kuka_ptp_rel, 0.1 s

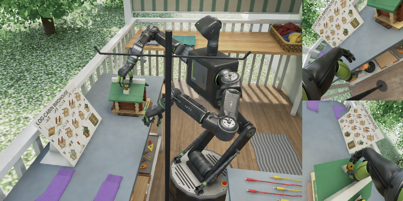R joints 130 57 -124 116 83 -55 48, 486 -225 205, -1 1 -100, 98 22 -1, 31, tips 15 23 124, 24 70 126, 6 70 125, -10 41 66, -21 39 59. L joints 69 50 -64 121 61 -75 33, 463 132 131, 3 3 -100, -84 54 -1, 37, tips 15 -21 124, 24 -73 125, 7 -73 125, -10 -40 66, -21 -39 60. Torso joints 384. Base. Camera 881 1113 942, -33 -78 -53, -92 40 -3

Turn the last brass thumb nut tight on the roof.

R: PTP_REL {A1 -3.27, A2 1.25, A3 3.57, A4 -2.70, A5 6.61, A6 0.31, A7 -14.43}
R: GRIP(31.9)
